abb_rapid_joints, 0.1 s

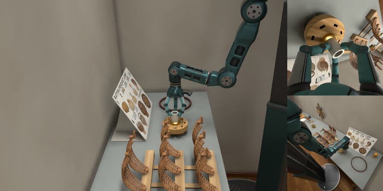R joints -26 10 96 -5 -105 -98, 360 221 108, -31 49 -81, -45 68 58, 35, tips 0 -25 151, 22 13 152, -23 13 151. Torso joints 795. Base. Camera -406 1245 855, 62 -65 -44, -74 -67 -7
MoveAbsJ [-26.0,9.9,96.0,-4.5,-104.8,-98.0], vmax, fine, tool0;
g_MoveTo 34.6;
Set_thumb [0.0,-24.9,150.5];
Set_index [22.3,12.9,151.6];
Set_middle [-22.7,13.1,151.2];
Set_torso [795.0];
Set_base [0.0,0.0,0.0];

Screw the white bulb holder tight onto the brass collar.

MoveAbsJ [-27.0,3.4,104.4,-4.1,-108.8,-68.6], vmax, fine, tool0;
g_MoveTo 19.8;
Set_thumb [0.0,-2.9,140.3];
Set_index [-8.2,-4.6,131.6];
Set_middle [6.4,-3.4,132.7];
